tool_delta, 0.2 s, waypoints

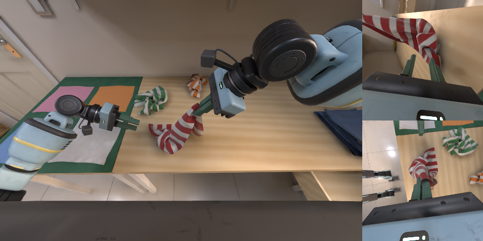R 53 260 243, -51 84 16, -3 -20 98, 2. L -188 396 291, 87 49 0, -49 87 -1, 36. Base. Head 0 52. Camera 1305, 0 78 62, 100 0 0

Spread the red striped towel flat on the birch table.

R529536431487505491498 L500499499 B500500500
